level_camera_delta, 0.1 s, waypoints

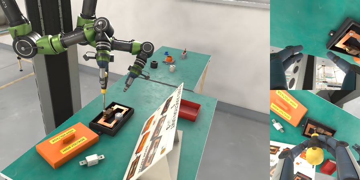R -117 456 865, 0 100 0, -5 0 100, 22, tips 0 -21 145, 12 16 146, -12 20 145. L -14 583 1062, -40 91 8, -18 0 -98, 60, tips 0 39 137, 12 -38 139, -12 -38 139. Base. Camera 685, 3 49 87, 100 -6 0

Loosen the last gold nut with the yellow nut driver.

R502508500499505501486t500527489i500479491m500475489 L500500500500501500499t500500500i500500500m500500500 B500500500
